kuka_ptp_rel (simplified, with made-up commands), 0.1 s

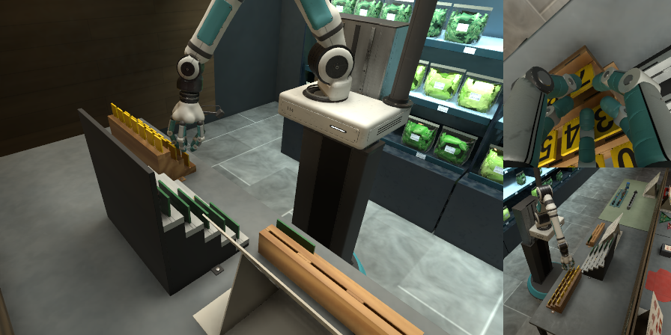R joints 36 23 125 12 25 -47, 441 -246 102, 15 1 -99, 99 -1 15, 32, tips 0 -24 147, 22 -8 147, 14 19 147, -14 19 147, -23 -8 147. Torso joints 748. Base. Camera 925 573 627, -58 -61 -55, -74 68 3

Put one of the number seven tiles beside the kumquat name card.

PTP_REL {A1 0.21, A2 0.29, A3 -0.03, A4 0.16, A5 -0.23, A6 -0.38}
GRIP(31.9)
